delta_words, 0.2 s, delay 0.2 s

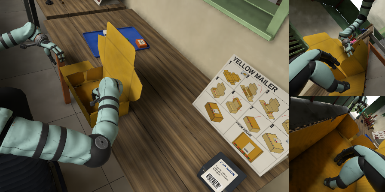R -120 761 688, 0 100 -1, -53 0 85, 44, tips 13 10 104, 18 67 105, 3 67 105. L -337 686 875, 48 78 -40, -72 61 33, 45, tips 13 -11 104, 18 -68 105, 4 -68 105. Base. Camera 776, 8 70 71, 99 -12 0

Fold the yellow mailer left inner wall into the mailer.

R down 5 near 1 tipnear 1 open 3t500500500i499503501m500503501 L left 15 down 7 away 9 tipaway 16 cw 3 tipright 5 open 1t500501500i500500500m500500500 B500500500
